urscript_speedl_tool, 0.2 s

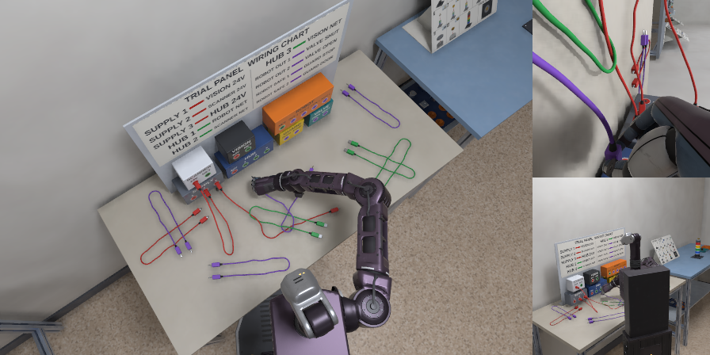R -49 1276 509, -43 67 61, -82 0 -57, 3, tips 13 29 104, 13 50 105, 5 38 52, -9 35 47, -18 35 43. Base. Camera 1322, -1 92 38, 100 1 0

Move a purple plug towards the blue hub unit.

speedl(in_tool([0.056, 0.026, 0.050, -0.08, 0.00, -0.07]), a=5)
rq_move(255)
set_thumb([0.000, 0.000, 0.000])
set_index([0.000, 0.000, 0.000])
set_middle([0.000, 0.000, 0.000])
set_ring([0.000, 0.000, 0.000])
set_little([0.000, 0.000, 0.000])
set_base([0.000, 0.000, 0.00])
